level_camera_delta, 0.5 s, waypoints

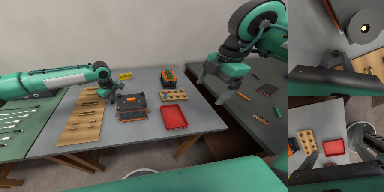R 247 242 275, 0 100 0, 14 -1 -99, 110. L -194 437 395, 0 100 0, -50 0 -87, 34. Base. Head -8 45. Camera 457, 0 71 71, 100 0 0

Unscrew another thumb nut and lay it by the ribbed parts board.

R500500500 L502415499500591501500 B500500500 E501500
